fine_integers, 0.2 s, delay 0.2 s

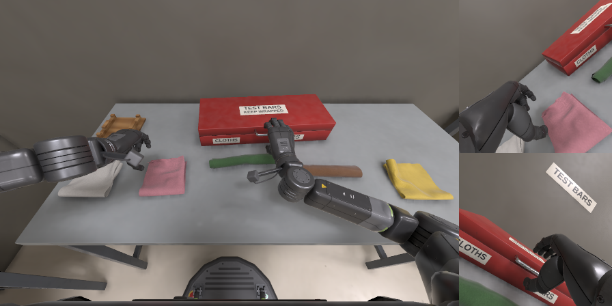R 510 -134 970, 76 5 -65, 65 5 76, 59, tips 15 11 124, 21 84 126, 4 85 125, -12 85 122, -27 86 109. L 409 259 991, 21 -2 -98, -98 6 -21, 40, tips 15 -9 124, 15 -84 125, 6 -44 74, -10 -40 66, -21 -39 59. Base. Head 0 49. Camera 83 1 1397, 64 0 -77, 0 -100 0
50967,-13403,97004,16577,17774,8080,5902,1500,1052,12431,2084,8372,12552,434,8535,12512,-1232,8475,12169,-2723,8553,10941,40882,25932,99129,-20434,21834,-2330,3957,1504,-921,12411,1506,-8358,12493,634,-4397,7431,-986,-4026,6593,-2137,-3890,5935,0,0,0,2,8490

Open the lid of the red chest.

52611,-13360,96038,16571,17706,8221,3871,1547,2056,12415,2085,7388,12559,436,7079,12514,-1230,7494,12171,-2723,7242,10945,40867,25940,99132,-20433,21833,-2349,3985,1519,-897,12409,1509,-8378,12494,633,-4334,7380,-996,-4028,6525,-2096,-3888,5904,0,4,1,4,8486
